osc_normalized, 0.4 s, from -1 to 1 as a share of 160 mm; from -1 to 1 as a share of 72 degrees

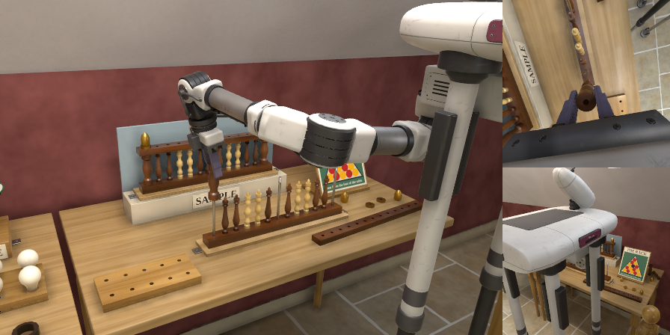R 564 434 231, 0 -22 -98, -100 1 0, 29. Base. Camera -353 861 635, 80 -47 -36, -50 -87 3

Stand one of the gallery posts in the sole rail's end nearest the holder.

[-0.002, -0.008, -0.319, 0.000, 0.000, 0.000, 1.00, 0.000, 0.000, 0.000]
